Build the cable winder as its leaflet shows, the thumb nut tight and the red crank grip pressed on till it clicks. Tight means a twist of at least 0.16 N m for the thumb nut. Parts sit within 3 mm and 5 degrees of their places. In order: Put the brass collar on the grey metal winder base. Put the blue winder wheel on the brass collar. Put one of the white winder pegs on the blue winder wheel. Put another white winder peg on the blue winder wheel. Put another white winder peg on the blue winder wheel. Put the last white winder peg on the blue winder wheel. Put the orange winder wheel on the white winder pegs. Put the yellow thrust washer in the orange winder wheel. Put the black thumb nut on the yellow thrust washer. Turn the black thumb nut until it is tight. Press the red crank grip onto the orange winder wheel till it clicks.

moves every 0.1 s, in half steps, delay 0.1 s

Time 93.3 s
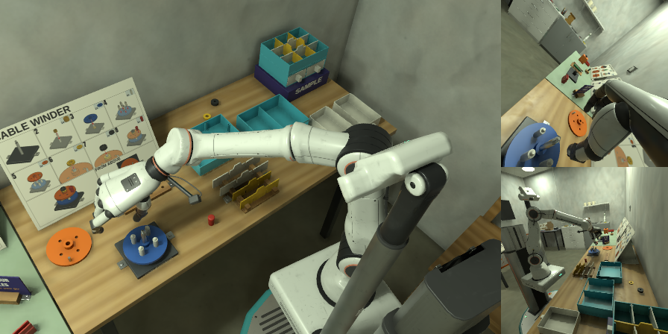C550 R423747404466594504418473449052t522510677i522606667m509562606r486557594l469555584e562660397

R439522500490532500500t500510496i501497493
R443530501491532496500t500510491i500497499
R451532503491530492500t500511483i500498500
R457530502494528491500t501510482l501500500
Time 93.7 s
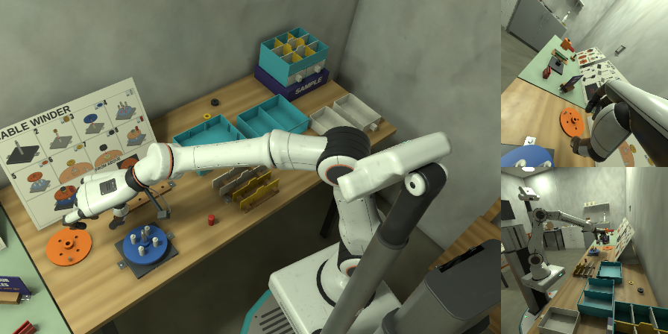C550 R410753404472596504407474472033t522525670i524598656m509562606r486557594l469555584e552664398

R461528501494524491500t501508490
R461528501494524489500t499499504i500497499m500500499r500500499l501500499
R463530503494524487500t499496503i500499500m499500500r500499500l500500501
R459532502495526485500t501501496i500501500r500500501l500500501
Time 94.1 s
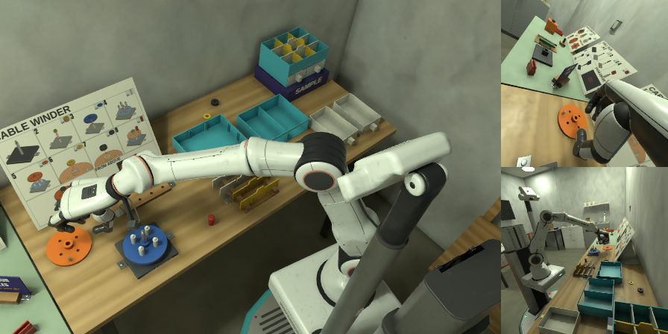C550 R401760404482598502402483492025t522532661i524596656m509562605r486557593l470556584e541669398

R456536504495526485500t502504493r500500501
R459538502497526485500i500501500
R467536504498522487500t501502499m501500500r500500499
R475528503500516492500
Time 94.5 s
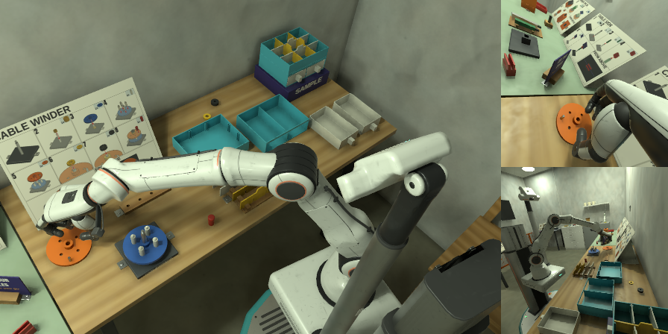C550 R393769404495600499401496511023t524535654i524597656m508562605r486557594l470556585e528679397

R485524501501510494500t500501500
R494516501503506496500
R498508500502502500500
R500502500
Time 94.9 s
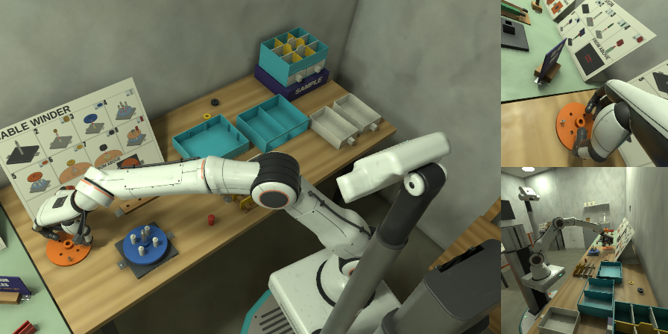C550 R390773405500600499402500517022t524536654i524597656m509562605r486557594l470555585e523683397

R502500500
hold
hold
hold
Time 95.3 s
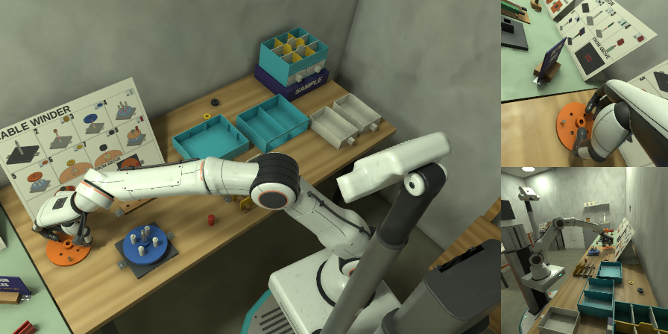C550 R389774405500600500402500517022t524536654i524597656m509562605r486557594l470555585e523683397

R502500498
R502504498
R502508500
R502510500
R502508500
